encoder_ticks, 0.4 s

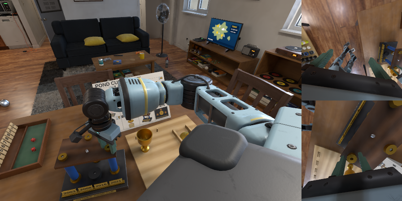R joints 91 41 -81 103 79 -92 -43, 471 -192 946, 0 0 -100, 97 25 0, 39. L joints 140 62 -87 130 -57 104 -67, 298 261 1199, 0 1 -100, 64 -77 -1, 110. Torso joints 478. Base. Head -46 37. Camera 124 -62 1414, 56 -57 -60, -72 -70 0
3087,2513,1127,3222,2943,1005,1556,39,3638,2757,1058,3532,1402,3234,1281,110,478,0,0,2048,1526,2466

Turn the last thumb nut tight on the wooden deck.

3111,2515,1095,3222,2956,1024,974,39,3636,2757,1057,3532,1401,3233,1280,110,479,0,0,2048,1527,2466
